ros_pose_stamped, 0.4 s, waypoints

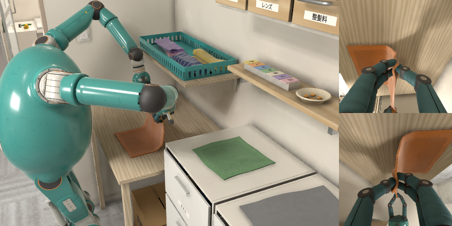R 444 -73 151, 9 64 -76, -99 1 -11, 0, tips 0 -6 144, 12 7 145, -12 7 146. L 446 142 152, 11 -17 -98, 99 1 11, 0, tips 0 7 146, 12 -6 147, -12 -5 147. Base. Camera -68 -1414 868, 34 83 -43, 92 -39 -3
right_pose: {position: {x: 0.4443, y: -0.0734, z: 0.1508}, orientation: {x: -0.675, y: 0.653, z: 0.201, w: 0.279}}
right_gripper: {position: 0.0000}
right_thumb: {thumb_x: 0.0000, thumb_y: -0.0064, thumb_z: 0.1436}
right_index: {index_x: 0.0115, index_y: 0.0075, index_z: 0.1451}
right_middle: {middle_x: -0.0115, middle_y: 0.0075, middle_z: 0.1456}
left_pose: {position: {x: 0.4462, y: 0.1424, z: 0.1520}, orientation: {x: 0.704, y: 0.702, z: -0.022, w: 0.102}}
left_gripper: {position: 0.0000}
left_thumb: {thumb_x: 0.0000, thumb_y: 0.0069, thumb_z: 0.1461}
left_index: {index_x: 0.0115, index_y: -0.0060, index_z: 0.1475}
left_middle: {middle_x: -0.0115, middle_y: -0.0055, middle_z: 0.1475}
base: {forward: 0.0000, left: 0.0000, turn_left: 0.000}

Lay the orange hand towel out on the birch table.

right_pose: {position: {x: 0.4948, y: -0.0733, z: 0.0867}, orientation: {x: -0.692, y: 0.641, z: 0.129, w: 0.305}}
right_thumb: {thumb_x: 0.0000, thumb_y: 0.0045, thumb_z: 0.1385}
right_index: {index_x: 0.0115, index_y: -0.0023, index_z: 0.1409}
right_middle: {middle_x: -0.0115, middle_y: -0.0028, middle_z: 0.1409}
left_pose: {position: {x: 0.4956, y: 0.1434, z: 0.0878}, orientation: {x: 0.704, y: 0.693, z: 0.031, w: 0.153}}
left_gripper: {position: 0.0008}
left_thumb: {thumb_x: 0.0000, thumb_y: -0.0116, thumb_z: 0.1370}
left_index: {index_x: 0.0115, index_y: 0.0088, index_z: 0.1403}
left_middle: {middle_x: -0.0115, middle_y: 0.0092, middle_z: 0.1405}
base: {forward: -0.0002, left: -0.0001, turn_left: 0.000}
